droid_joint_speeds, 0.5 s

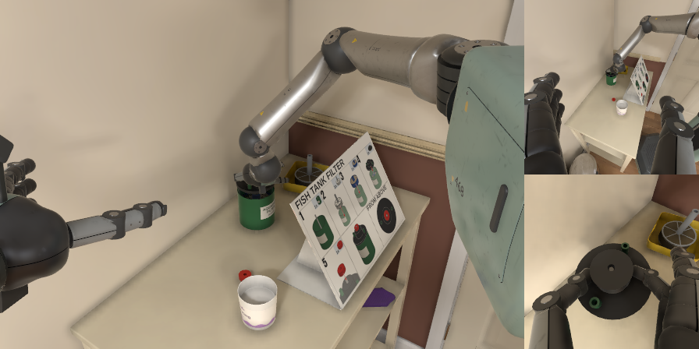R joints 81 63 -123 89 -65 -54 -69, 467 -649 984, 18 -77 -61, -97 -23 0, 47, tips 0 -32 144, 23 81 144, 0 32 147, -23 89 140. L joints 89 46 -66 82 -61 56 141, 580 86 1434, -15 -95 -29, -98 18 -7, 126, tips 0 76 145, 23 -74 147, 0 -74 147, -23 -74 147. Torso joints 919. Base. Camera 364 466 1713, 6 -84 -54, -100 -5 -3

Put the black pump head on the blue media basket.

[-0.12, -0.06, 0.02, -0.10, 0.12, 0.00, -0.04, 0.75, 0.000, 0.000, 0.000, 0.000, 0.000, 0.000, 0.000, 0.000, 0.000, 0.000, 0.000, 0.000, 0.00, 0.00, 0.00, 0.00, 0.00, 0.00, 0.00, 0.00, 0.000, 0.000, 0.000, 0.000, 0.000, 0.000, 0.000, 0.000, 0.000, 0.000, 0.000, 0.000, 0.000, 0.000, 0.000, 0.000]
